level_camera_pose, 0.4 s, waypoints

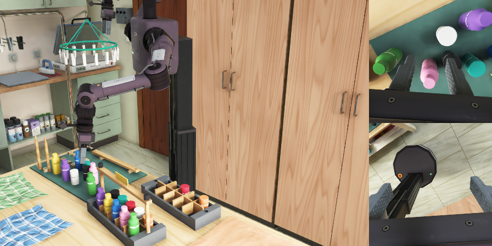R -436 262 2198, -9 99 -10, -39 6 92, 110. L -432 691 1470, -16 99 -6, -33 0 94, 43. Base. Camera 827, 0 34 94, 100 0 0
R391565800491599490461506592110 L392673617484599494467500594043 B500500500

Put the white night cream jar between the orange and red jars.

L382681621483599498483500599043
